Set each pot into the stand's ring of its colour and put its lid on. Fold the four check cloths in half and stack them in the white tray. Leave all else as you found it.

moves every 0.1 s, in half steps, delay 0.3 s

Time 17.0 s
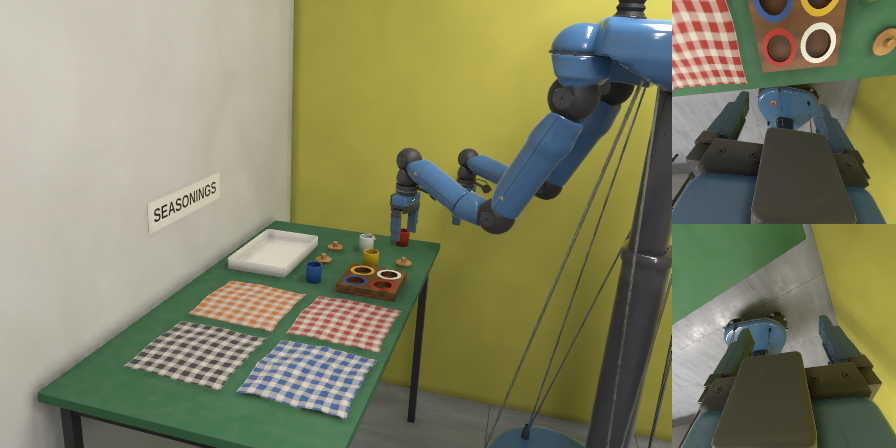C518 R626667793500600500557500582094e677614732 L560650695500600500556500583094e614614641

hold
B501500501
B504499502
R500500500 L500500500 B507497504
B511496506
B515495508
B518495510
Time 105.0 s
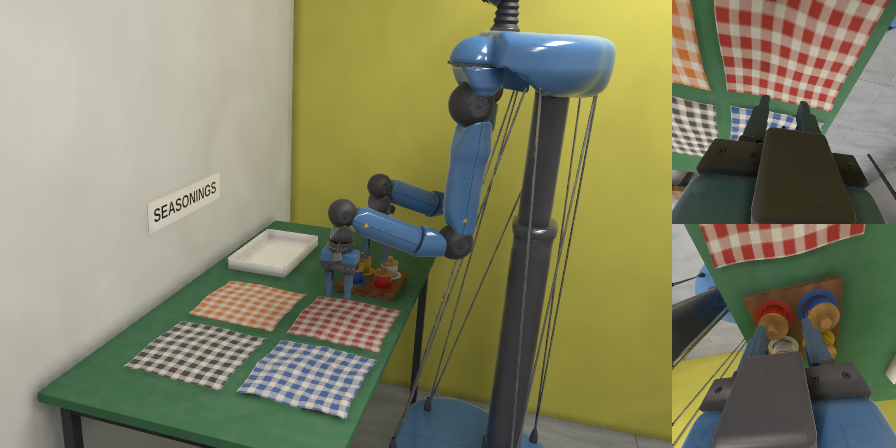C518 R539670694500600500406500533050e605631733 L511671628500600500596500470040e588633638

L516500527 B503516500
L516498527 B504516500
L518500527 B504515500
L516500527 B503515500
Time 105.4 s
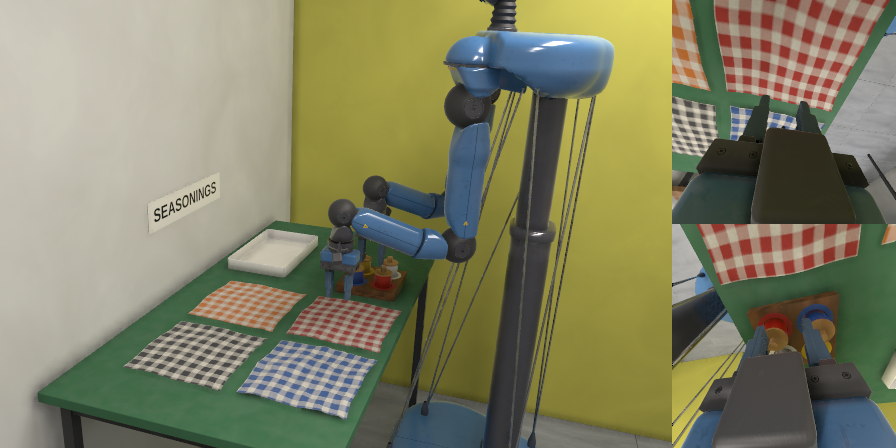C518 R536670688500600500406500533050e602631728 L511671628500600500596500470040e589633634

L514500526 B503515499
L514500526 B503514499
L514500525 B503513500
L513498522 B503513500
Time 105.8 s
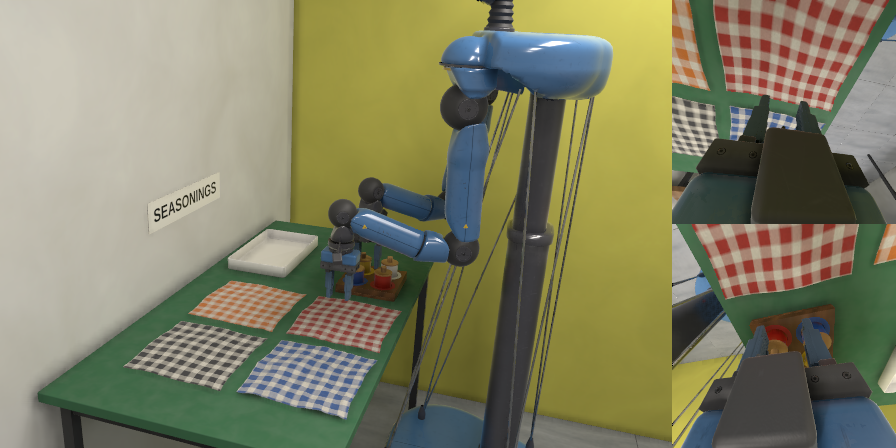C518 R532670681500600500406500533050e598631720 L511671628500600500596500470040e589633626

L513498520 B503512500
L511500518 B502511500
L509500518 B502509500
L510500516 B502508500
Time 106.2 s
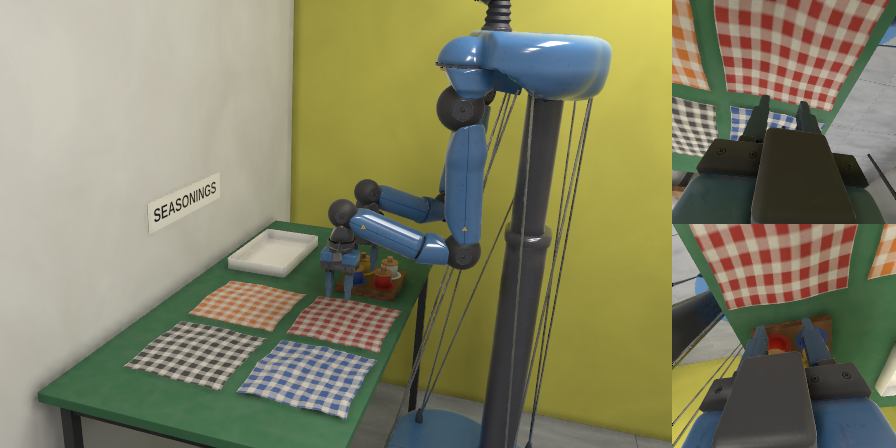C518 R529670676500600500406500533050e595631715 L511671628499600500595500470040e588632620

L508500513 B502507500
L506498511 B501507500
L505498509 B501506500
L505500507 B501504500
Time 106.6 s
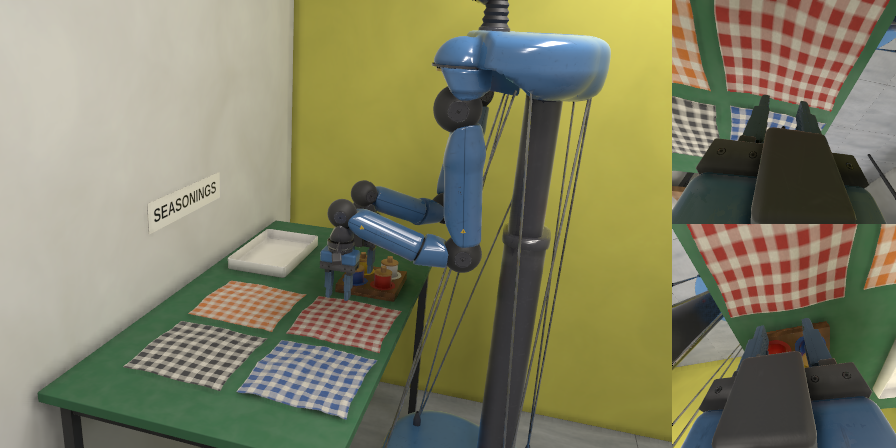C518 R527670673500600500406500533050e593631712 L511671628500600500595500470040e588632616

L503500505
B500501500
hold
hold
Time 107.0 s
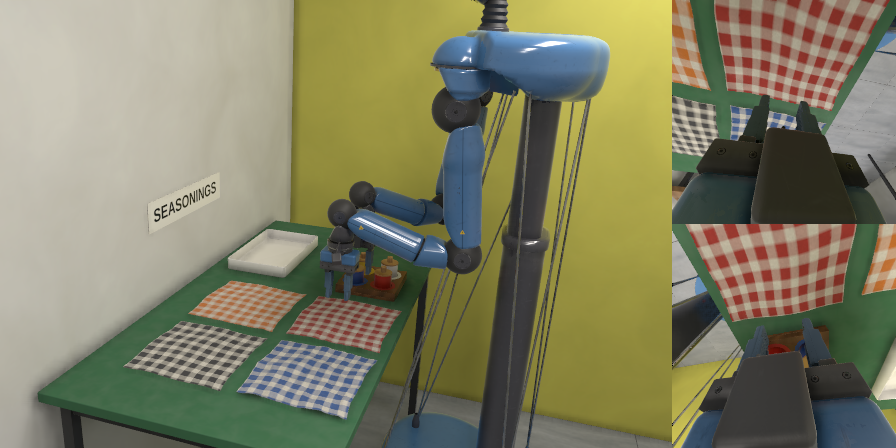C518 R526670670500600500406500533050e592631710 L511671628500600500595500470040e587632613

hold
hold
R500504500 L500504498
R500510500 L500508498500500500503
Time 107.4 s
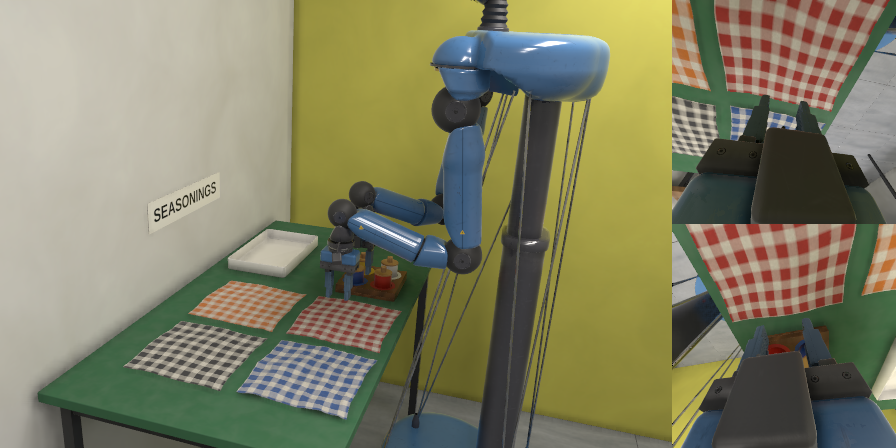C518 R526670670500600499406500533050e592631710 L511671628500600500595500470040e587632613

R502520500 L499518494
R502528500500498500500 L500526490500500500506
R500538500 L500536488500502500500
R500548498500498500500 L498544486500502500503
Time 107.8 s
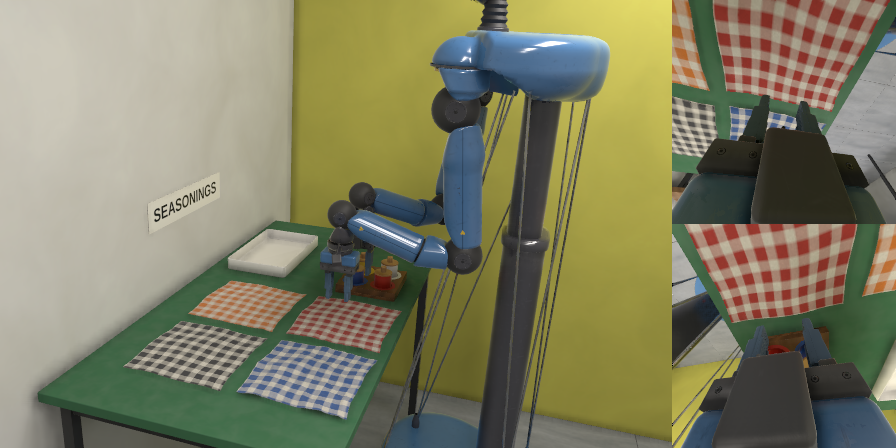C518 R526671670500600500406500533050e592631710 L511672628500600500595500470040e588632613

R502552498 L499548484
R502552500500498502500 L498548486
R502550500 L499548492
R502548500 L501548496
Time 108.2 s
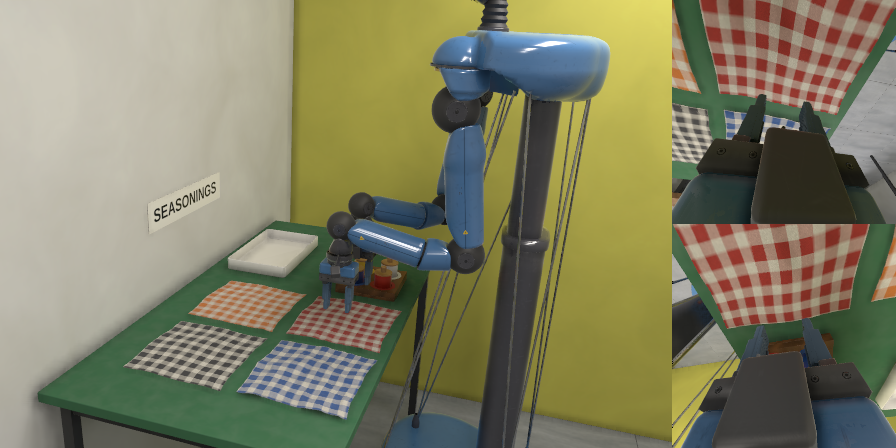C518 R526680670501600500405501532050e594632711 L511680625500600500595500469049e589632614

R500542500 L500542498500502500500
R500532500 L500532500
R498520500 L500520500
R500512500 L500512500
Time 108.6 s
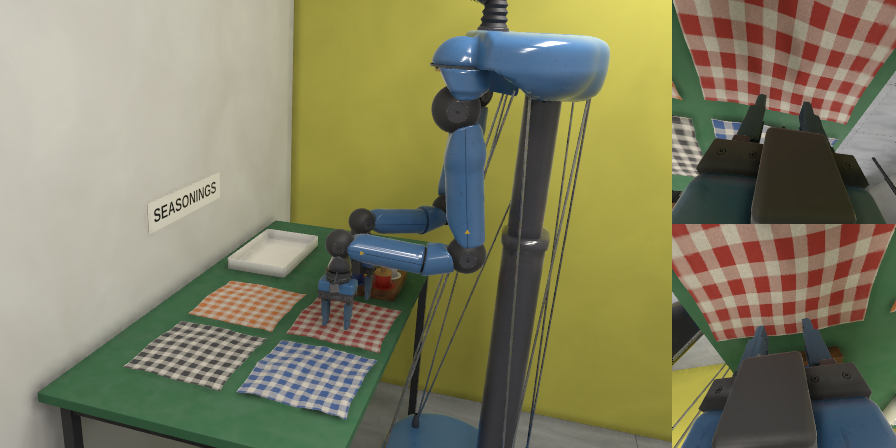C518 R526691670500600500405500531050e595632711 L511691623500600500595500469049e590632614

hold
hold
R500500500
hold
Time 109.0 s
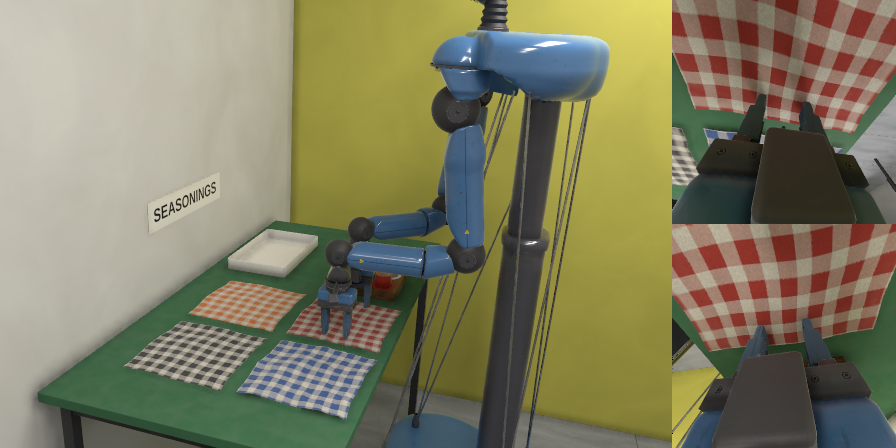C518 R526697670500600500405500531050e595632711 L511697623500600500595500469049e590632614

hold
hold
hold
L502500500
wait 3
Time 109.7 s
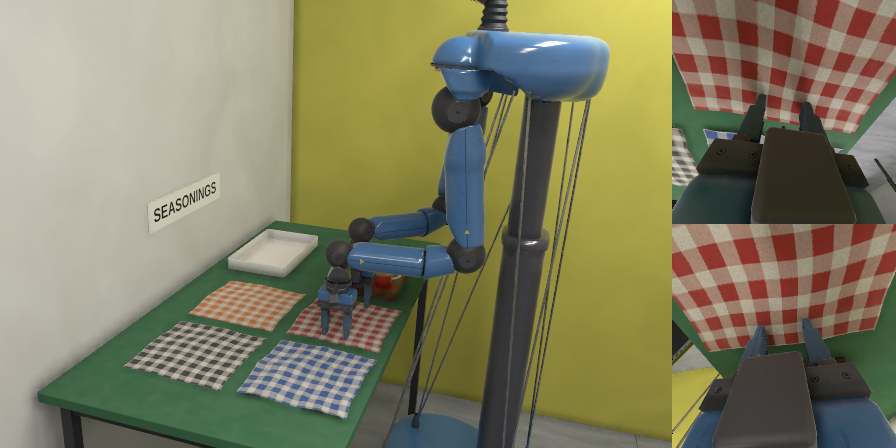C518 R526697670500600500405500531050e595632711 L511697623500600500595500469049e590632614

R500502500 L500502500
R500504500 L500504500
R500504500 L500504500
hold
hold
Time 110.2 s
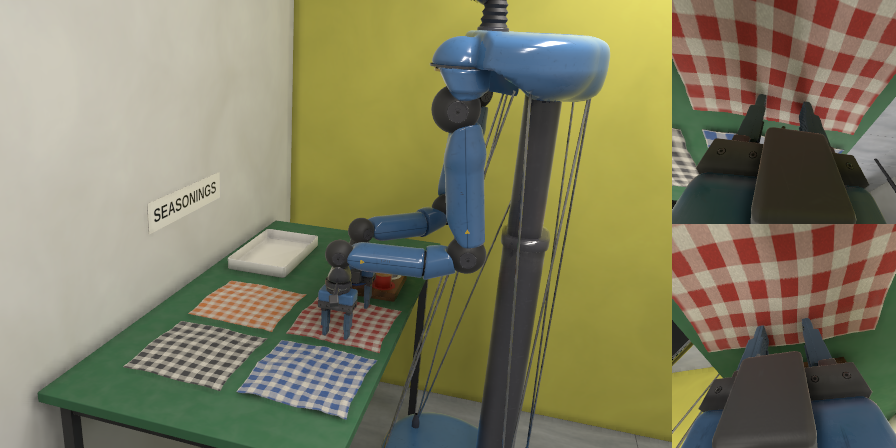C518 R526697670500600500405500531050e595632711 L511697623500600500595500469049e590632614

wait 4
R502500500
hold
hold
hold
R500504500 L500504500
R500508500 L500508500
L500506500
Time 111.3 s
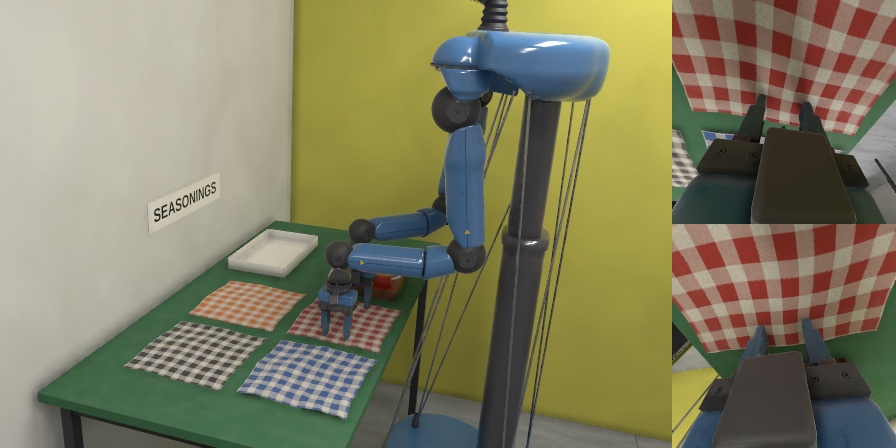C518 R526698670500600500405500531050e595632711 L511698623500600500595500469049e590632614

hold
hold
hold
R500502500500500500490 L500502500500500500490
R500502500500500500490 L500502500500500500490
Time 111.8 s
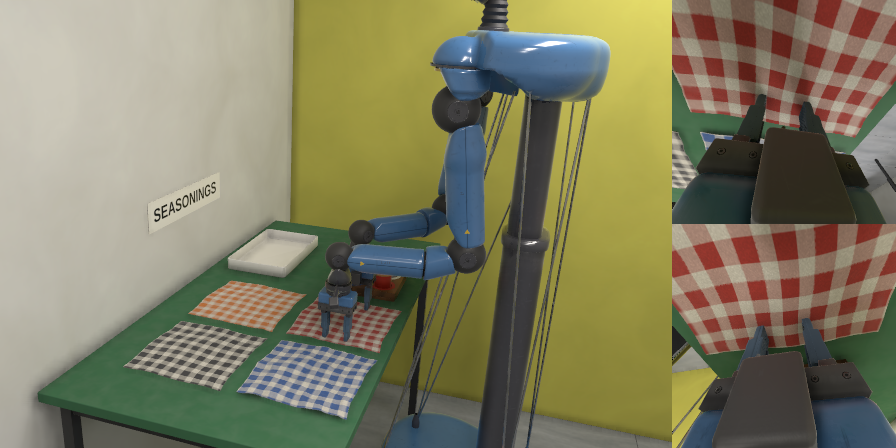C518 R526698670500600500405500531050e595632711 L511698623500600500595500469049e590632614

R500502500500500500490 L500502500500500500490
hold
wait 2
R500502500500500500490 L500502500500500500492
R500502500500500500490
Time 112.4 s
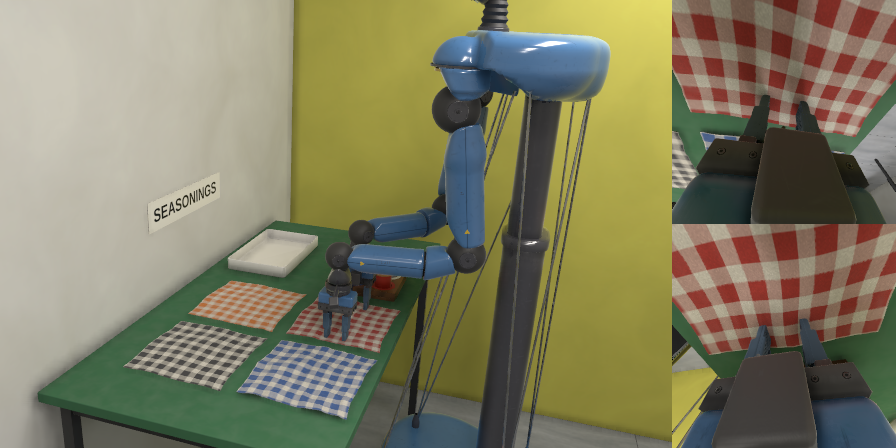C518 R526698670500600500405500531041e595632711 L511698623500600500595500469039e590632614

R500502500500500500503
hold
hold
hold
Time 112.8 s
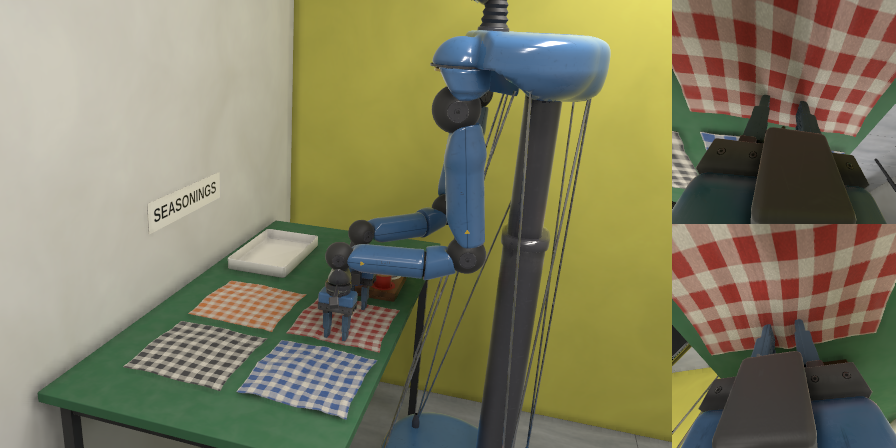C518 R526698670500600500405500531031e595632711 L511698623500600500595500469039e590632614

R500502500500500500490 L500502500500500500490
R500502500500500500490 L500502500500500500490
R500502500500500500490 L500502500500500500503
hold
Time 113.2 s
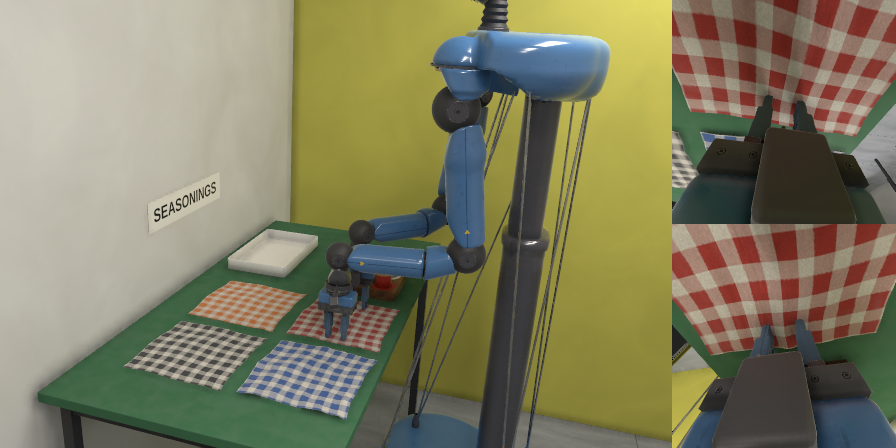C518 R526698670500600500405500531034e595632711 L511698623500600500595500469032e590632614

R500502500500500500490 L500502500500500500493
R500502500500500500490
R500502500500500500490 L500502500500500500490
L500502498500500500490
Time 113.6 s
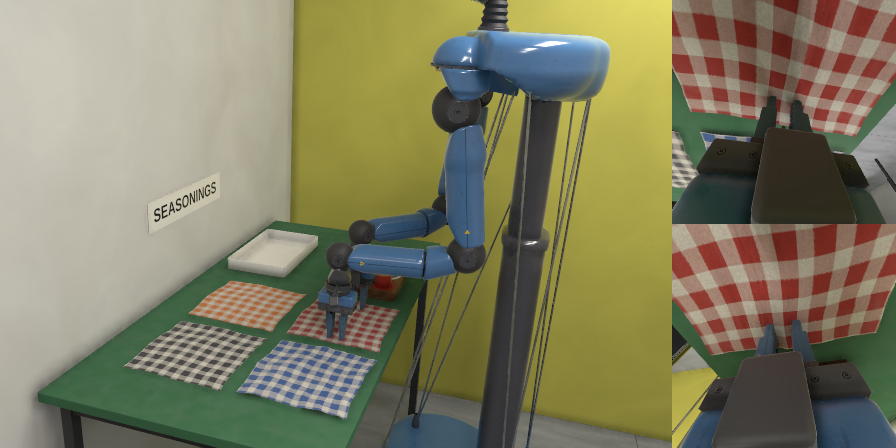C518 R526698670500600500405500531024e595632711 L511698623500600500595500469023e590632614

R500502500500500500503
L500502500
R500502500500500500491 L500502500500500500493
R500502500500500500491
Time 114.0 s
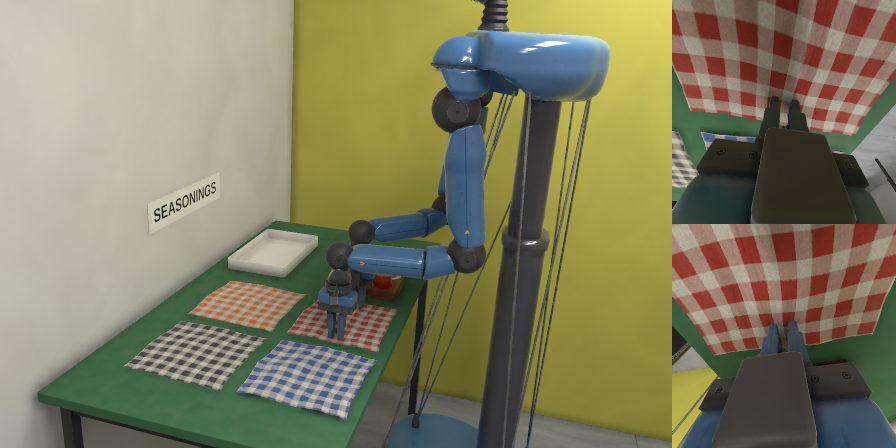C518 R526698670500600500405500531017e595632711 L511698623500600500595500468015e590632614

R500502500500500500491
hold
hold
hold
hold
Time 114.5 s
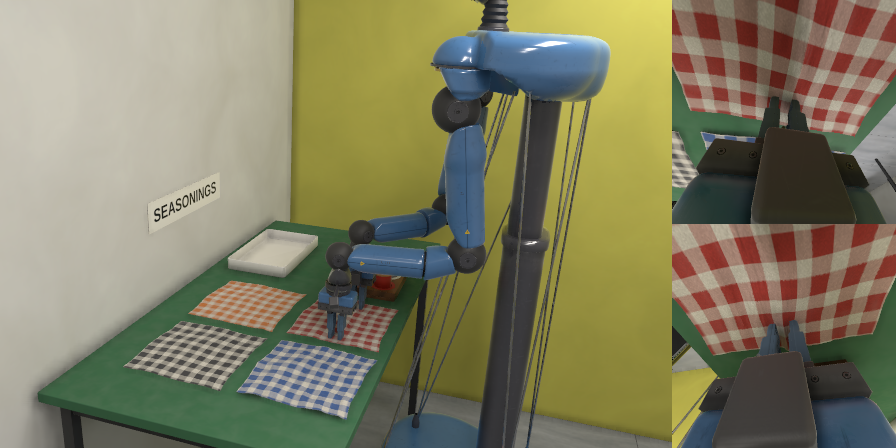C518 R526698670500600500405500531018e595632711 L511698623500600500595500468008e590632614

R502502500500500500495 L500502500500500498495
hold
hold
hold
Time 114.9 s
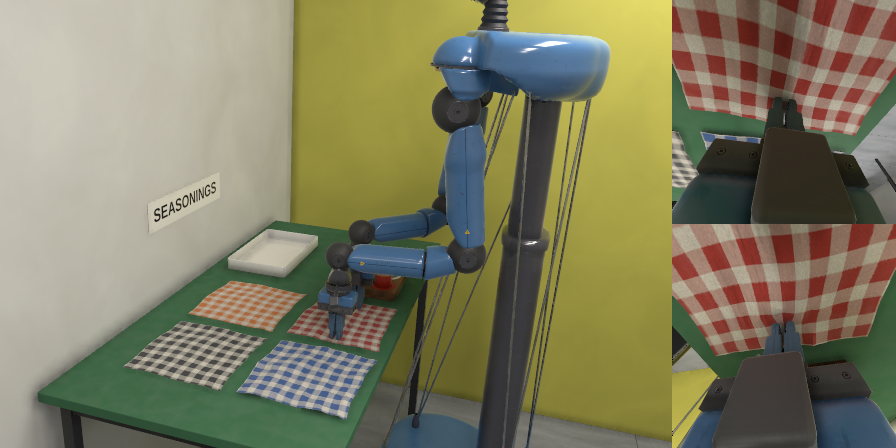C518 R526698670500600500405500531008e595632711 L511698623500600500595500468008e590632614

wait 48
L498496500502498502500
L496490499502498502520
L498488500
L500490502500500500540
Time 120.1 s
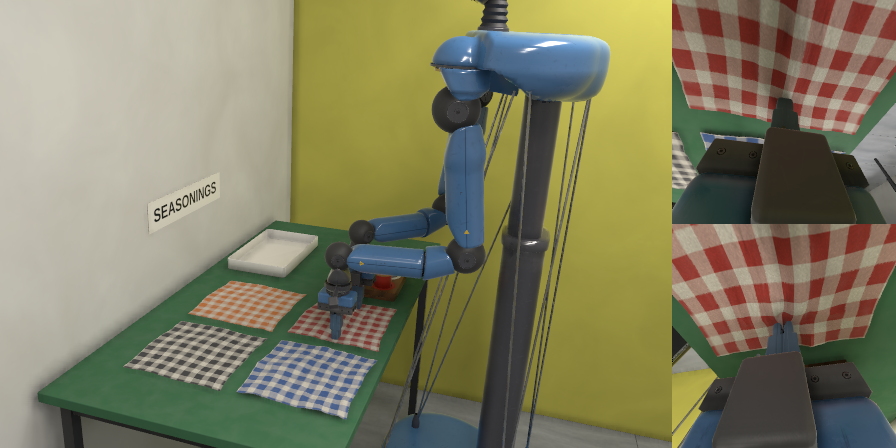C518 R526698670499600500405499531003e595632711 L511698623501600500595499468000e590632614

hold
hold
hold
L500500500500500500516
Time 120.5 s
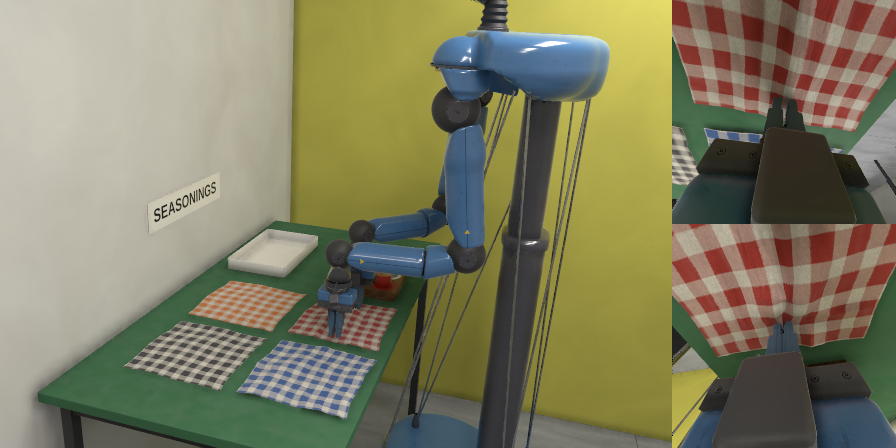C518 R526698670499600500405500531003e595632711 L510696623500600501595501469016e590632614

hold
hold
hold
hold
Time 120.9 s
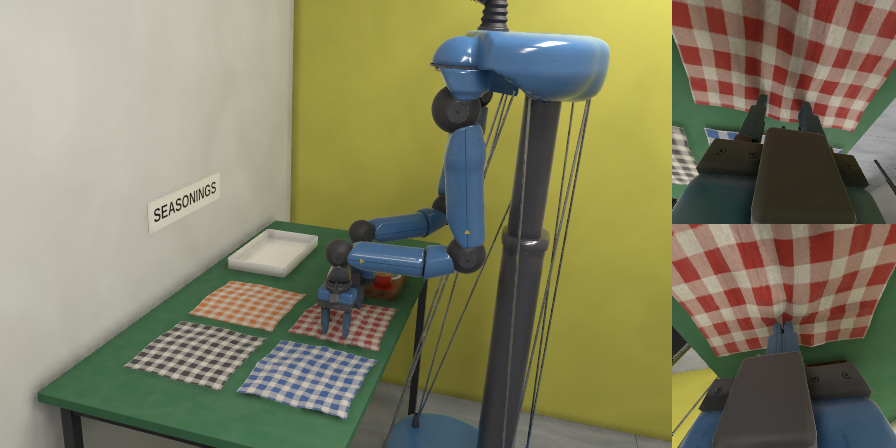C518 R526698670499600500405500531003e595632711 L510696623500600501595501469056e590632614

L500502500
L500506500
L500508500
L500510500
L500508500
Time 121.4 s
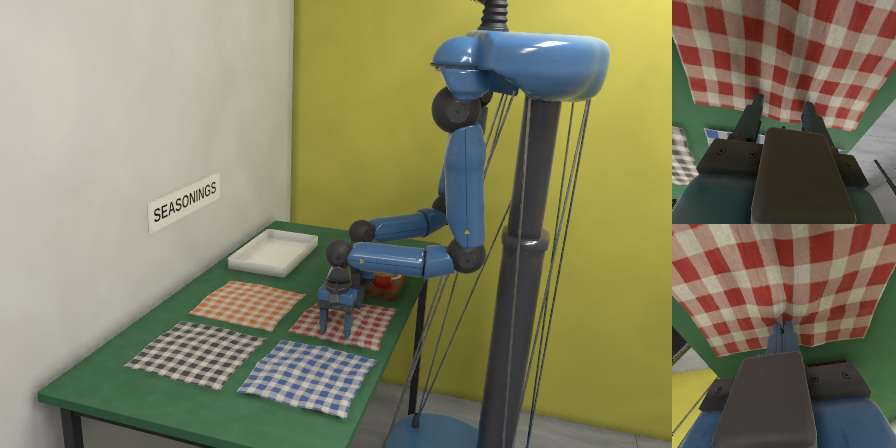C518 R526698670499600500405500531003e595632711 L510697623500600501595501469056e590632614

L500506500
hold
hold
L500504500500500500493
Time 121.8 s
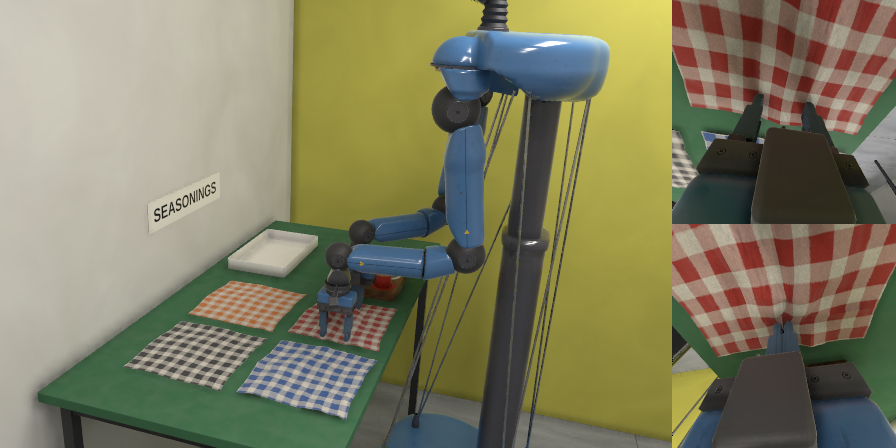C518 R526698670499600500405500531003e595632711 L510698623500600500595500469056e590632614

hold
hold
hold
L500504500500500500494
hold
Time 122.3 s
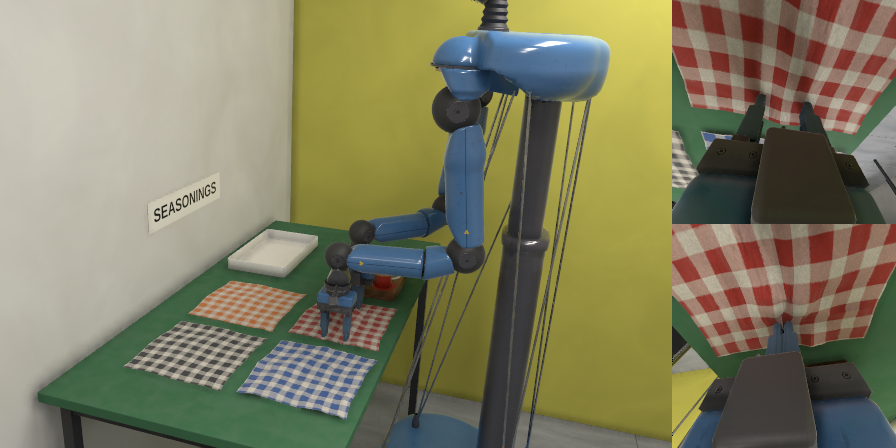C518 R526698670499600500405499531003e595632711 L510698623500600500595500469050e589632614

hold
L500506500502500500495
hold
L500506500500500500493
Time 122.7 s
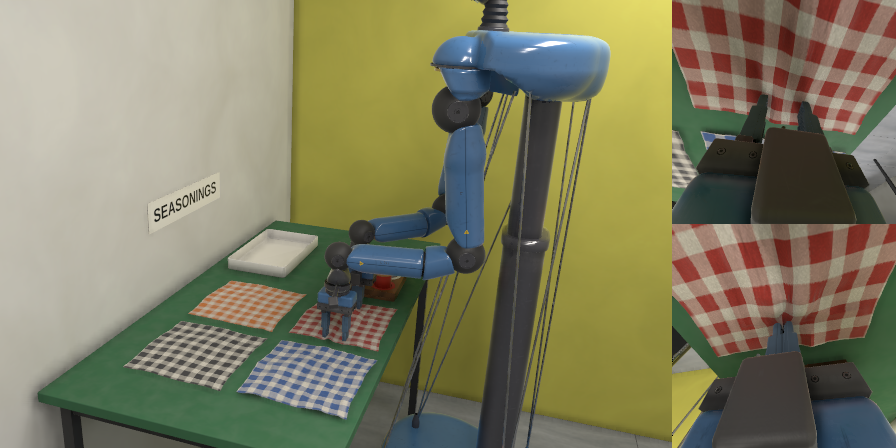C518 R526698670499600500405499531003e595632711 L510698623500600500595500469044e589632614

R500502502
hold
L500506500500500500494
hold
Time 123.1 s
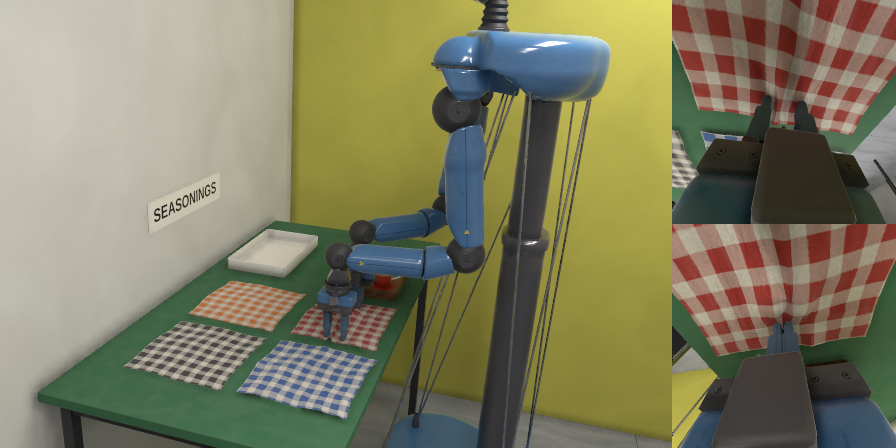C518 R526698670499600499405500531003e595632711 L510698623500600500595500469035e589632614

L500506500
hold
L500506500500500500494
hold
hold
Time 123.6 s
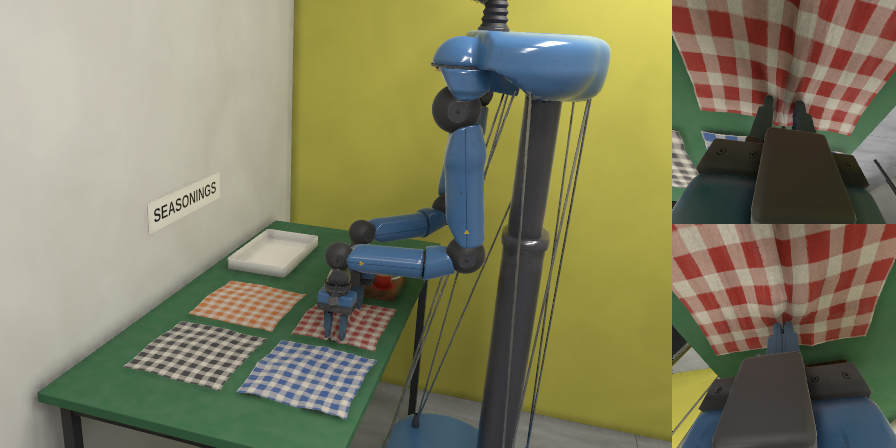C518 R526698670499600499405500531003e595632711 L510698623500600500595500469030e589632614

hold
L502506500500500500494
hold
hold
hold
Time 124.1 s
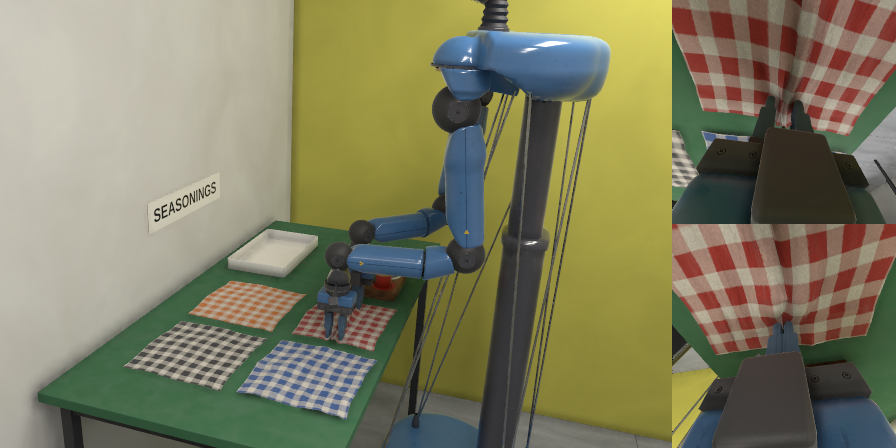C518 R526698670499600499405500531003e595632711 L510698623499600500595501469020e589632614

L500506500500500498494
hold
hold
hold
L502508500500500500492
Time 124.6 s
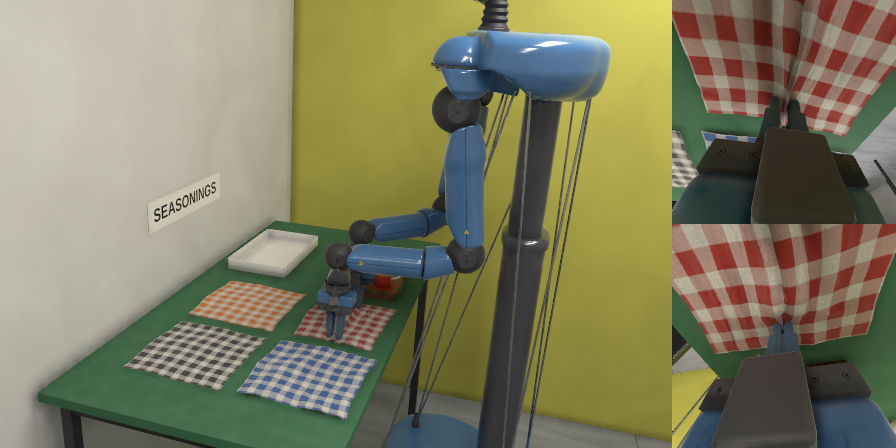C518 R526698670499600499405500531003e595632711 L510698623500600500595500469015e589632614

L502508500500500500492
hold
hold
hold
hold
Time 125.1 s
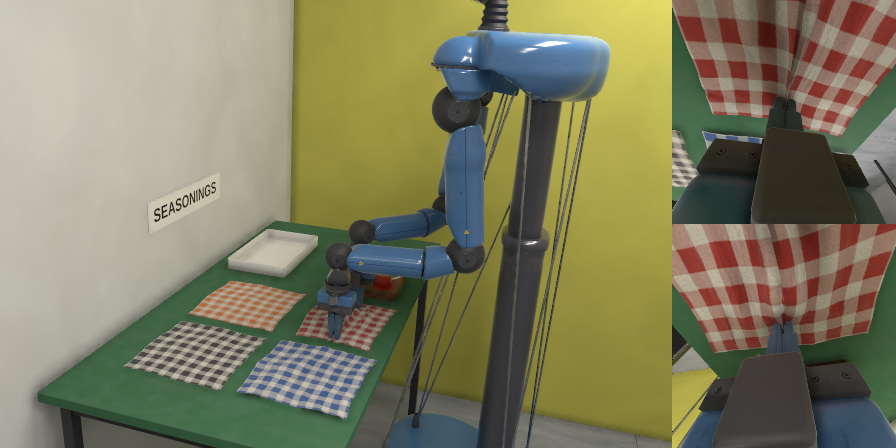C518 R526698670499600499405500531003e595632711 L510698623499600500595501469005e589632614

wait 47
L502508498
hold
hold
R500496500 L502502498
R500488500 L502494498
R500476500 L500478500500502500495
R500462500 L500462500
R498448502502502500500 L500446502500502500500
R493436503 L495436505502502502500
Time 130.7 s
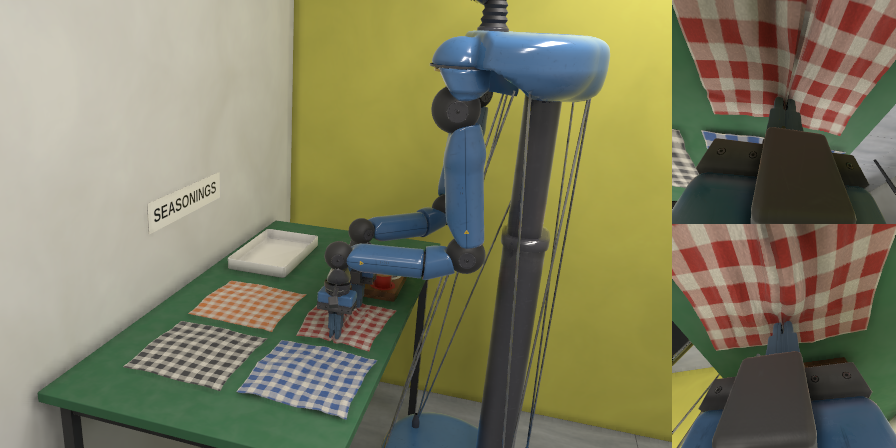C518 R526697670500600500405500531003e595632711 L510697623500600500595500469004e590632614

R487432508503502505500 L487434508503502505500
R478436513505500509500 L478436511503502509500
R471440516504500511500 L471438516502502510500
R467442519506500513500 L466442521504500513500
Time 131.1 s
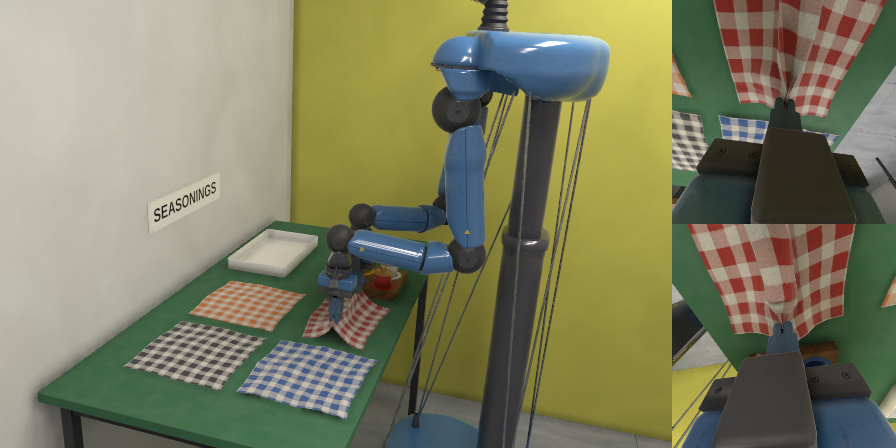C518 R525684671499600501405499532003e595632711 L509685624498600501595502468003e590632614

R460446524506500515500 L460448524506500515500
R455452527504500515500 L455452527506500513500
R451458529504500513500 L451458529504500513500
R447464530506500511500 L447464530504500513500
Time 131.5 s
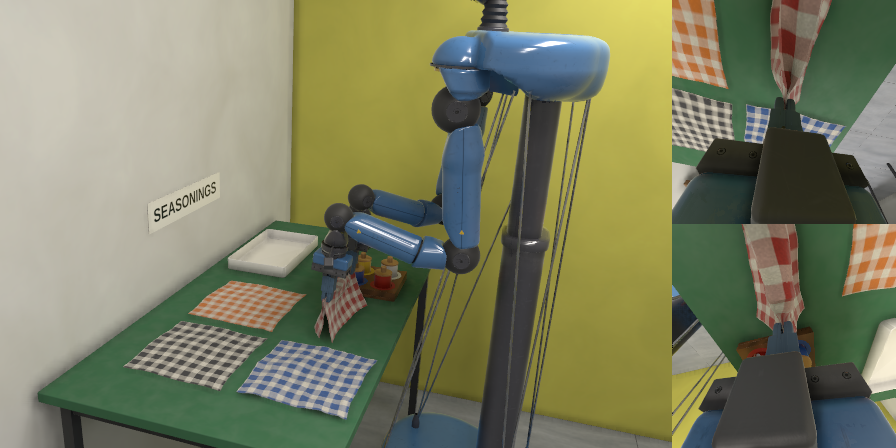C518 R517669675488599505406487532003e592631710 L501670628488599504594513467003e585632614

R442468532506500511500 L444468534504500513500
R442472534504500513500 L442470534504500511500
R444474536504500513500 L444474536504500511500
R446476536504500511500 L446476538504500511500
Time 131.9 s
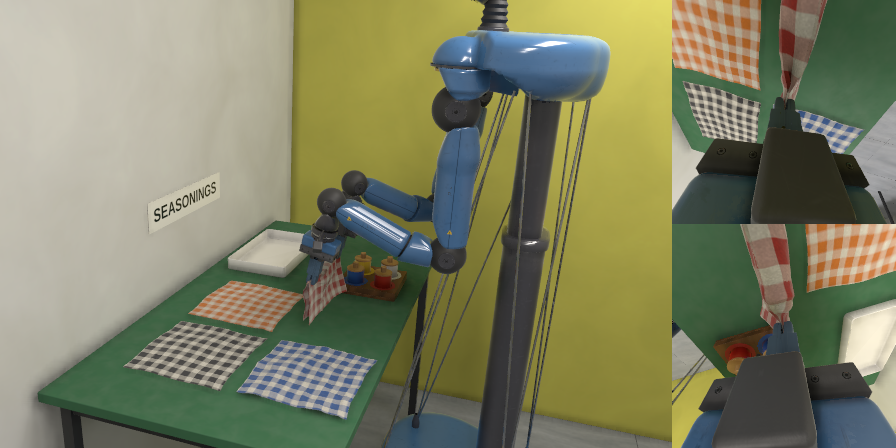C518 R505661682479597508408478531003e586630709 L490662635478597507592523468003e575633615

R446478538502500510500 L447478540504500511500
R445482542503500509500 L447482542505500509500
R448486547503500507500 L449486545503500509500
R450490549503500507500 L450490547503498507500
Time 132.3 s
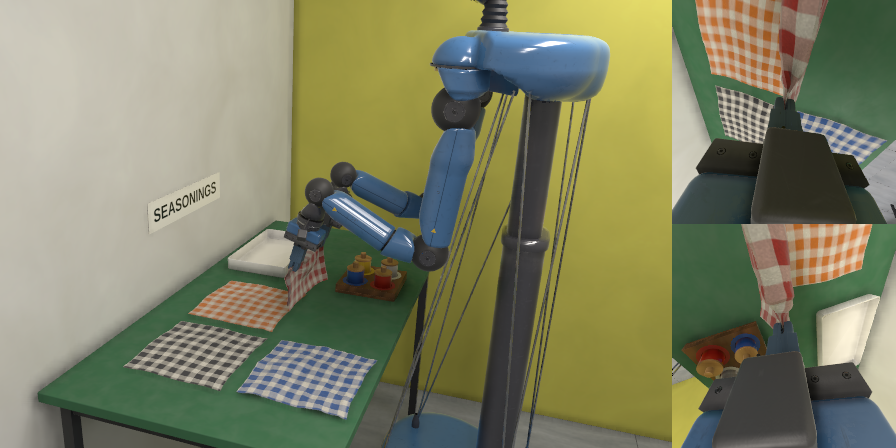C518 R495656689472595510410470531003e582629709 L479657642472595510590530468003e567633617

R452494549503498507500 L454494551503498507500
R454496551501498506500 L456496552
R458498552501500504500 L458496552501500504500
R458498552501500504500 L459498552501498504500
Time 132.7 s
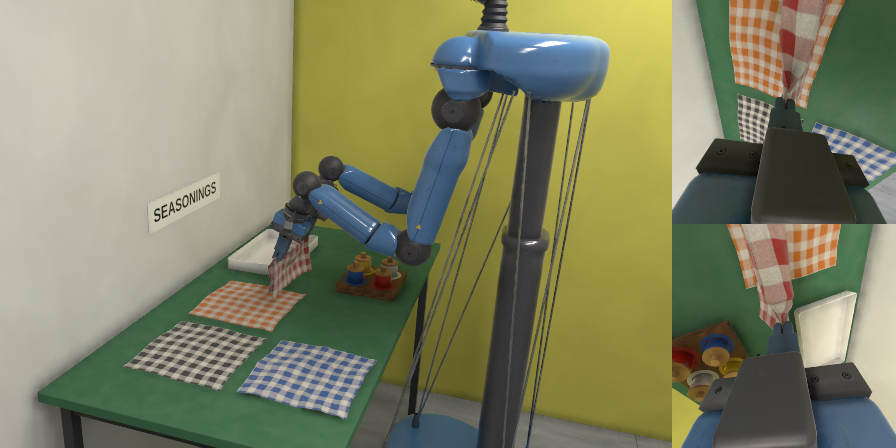C518 R483653699467594512411465530003e575627710 L467654652467594512589535470003e557631621

R455498554501498504500 L459500552501498504500
R455500554501498504500 L458500552501500504500
R456498552501500504500 L458498552501500504500
R458498552501500504500 L459498552503498505500
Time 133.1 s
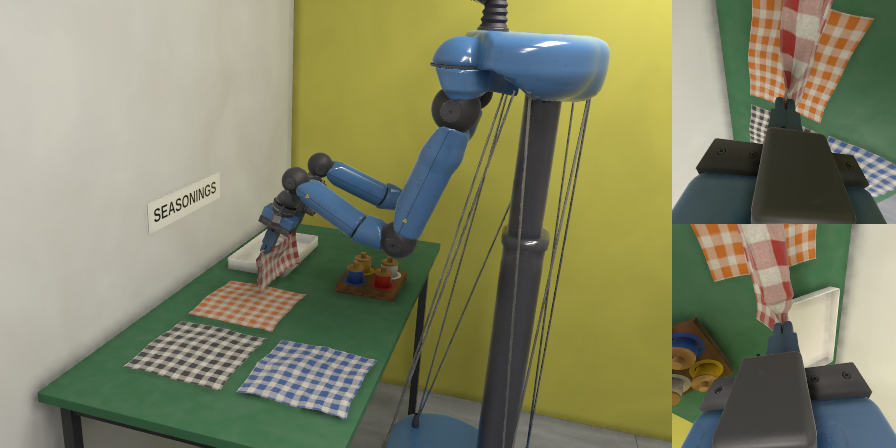C518 R471653712464592512412462528003e568624714 L456654666464592512588538471003e546627628

R457498554501498504500 L459498552503498505500
R458498552501498504500 L460498550501500504500
R465500543501500504500 L465498543501500504500
R472500534501500504500 L474498534
